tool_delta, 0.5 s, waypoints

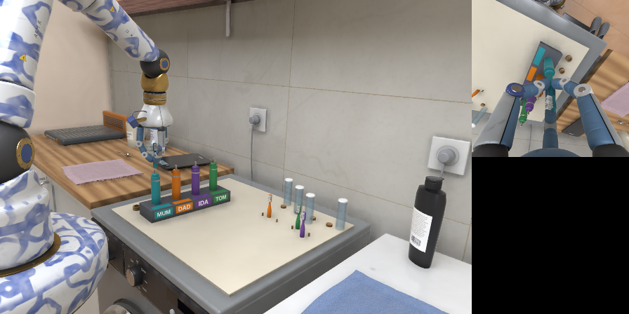R -214 261 940, -4 100 6, -59 -7 81, 4, tips 0 -9 145, 8 5 146, -9 6 146. Base. Camera 441, 1 26 97, 100 -3 0

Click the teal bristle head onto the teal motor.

R501499513500500500534t500527480i463481463m537479462 B500500500
